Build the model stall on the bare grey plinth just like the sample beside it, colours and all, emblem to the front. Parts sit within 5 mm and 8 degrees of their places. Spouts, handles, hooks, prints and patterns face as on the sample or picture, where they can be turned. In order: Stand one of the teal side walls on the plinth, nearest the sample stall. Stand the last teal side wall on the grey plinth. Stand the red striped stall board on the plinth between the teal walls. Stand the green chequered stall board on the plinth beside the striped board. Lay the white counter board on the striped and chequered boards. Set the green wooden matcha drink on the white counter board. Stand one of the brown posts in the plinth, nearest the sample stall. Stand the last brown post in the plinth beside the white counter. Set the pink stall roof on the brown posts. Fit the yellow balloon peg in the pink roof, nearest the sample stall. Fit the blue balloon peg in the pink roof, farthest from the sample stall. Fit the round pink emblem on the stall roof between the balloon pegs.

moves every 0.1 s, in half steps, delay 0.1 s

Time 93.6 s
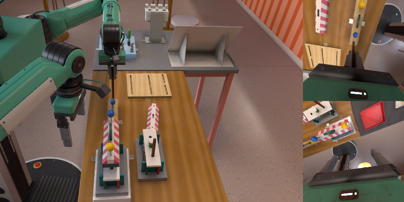C539 R457636380501600500493500400110e409601304 L469676500500600501400500490010e454624592

L549450425e561466428
L557470414498500500500e564478419
L559484412e561488413
L561492411e557490410
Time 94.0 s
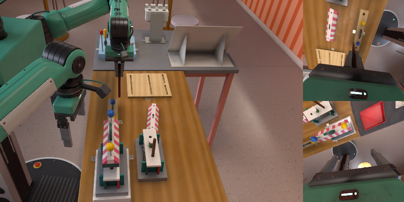C539 R457636380500600500493500400110e409601304 L478665486499600501400499490010e466616577

L561496409
L561496409
L561498409
L561498411
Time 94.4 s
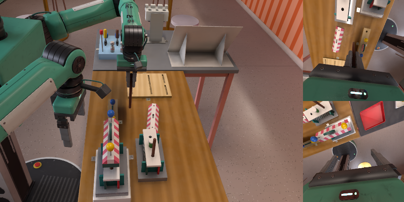C539 R457636380501600500493500400110e409601304 L492663466498600501400498490010e477614558

L559498414e530498403
L558502416e524498406
L556508420e520504407
L546520436
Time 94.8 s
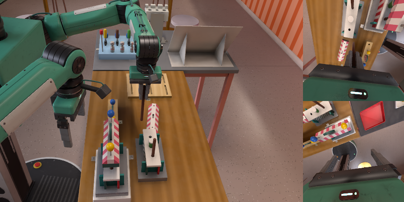C539 R457636380501600500493500400110e409601304 L504663447498600501400498490010e483613538

L533528455
L517528478
L505524495
L500516502
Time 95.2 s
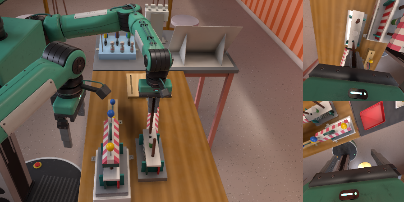C539 R457637380500600501493501400110e409601304 L512668436499600501400499490010e486616526

L498508502
L498502502
hold
hold
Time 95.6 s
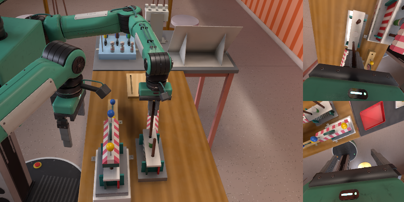C539 R457636380501600501493501400110e409601304 L512671436499600500400499490010e486618526

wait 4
L499498504
hold
hold
hold
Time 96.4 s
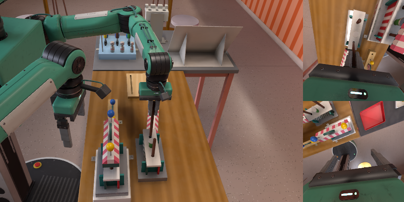C539 R457636380500600501493501400110e409601304 L512671436499600500400499490010e486618526

L496502502
L496506502
L498512502
L498518502
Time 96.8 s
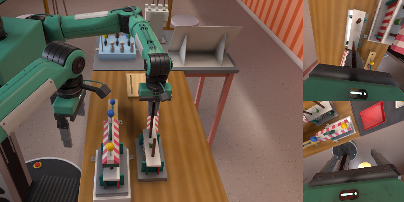C539 R457636380500600501493501400110e409601304 L512672436499600500400499490010e486618526

L498526502
L498534502
L498544502e502518500
L496550502
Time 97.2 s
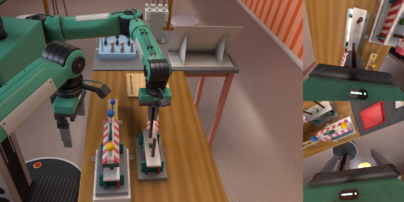C539 R457636380500600501493501400110e409601304 L512678436499600500401499490010e487622526

L496546502
L498538502
L498530502
L498522502
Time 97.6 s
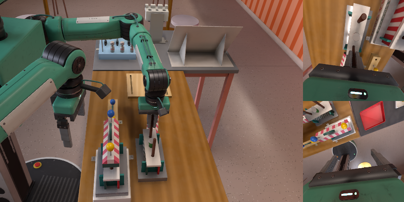C539 R457636380500600501493501400110e409601304 L512688436499600500401499490010e487626526

L498514502
L498510502
hold
hold
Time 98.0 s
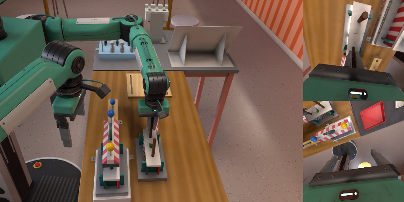C539 R457636380501600501493501400110e409601304 L512690436499600500400499490010e487628526

hold
L498508502
L498514502
L498522502
L498528502
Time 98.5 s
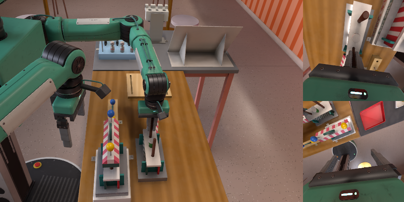C539 R457636380501600501493501400110e409601304 L512692436499600500400499490010e487628526

L498526500
L498522500
hold
L498522502
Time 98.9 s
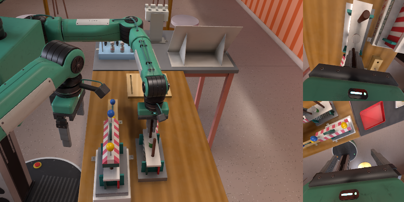C539 R456636380501600500493501400110e409601304 L512693436499600501400500490010e487630525

hold
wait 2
L498516502
L498510502
L498506502
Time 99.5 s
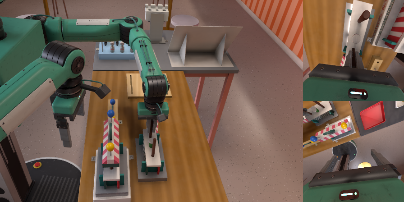C539 R457636380501600501493501400110e409601304 L512693436499600501400499490010e487630525

L498502502500500500515
L498500502
hold
L496496502
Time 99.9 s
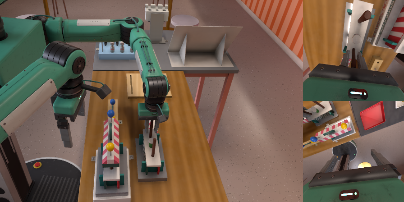C539 R457637380500600501493501400110e409601304 L512694436499600501400499490025e487630525

hold
hold
hold
L498494502
L498486502
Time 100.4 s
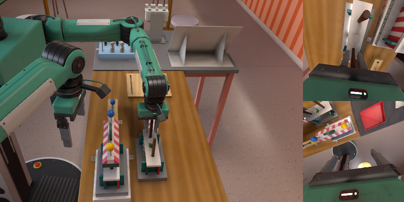C539 R457636380501600501493501400110e409601304 L512693436499600501400499490025e487630526

L498472502e499482496
L498458502e498478500
L498446502e498474498
L498440502498500500503e498472498
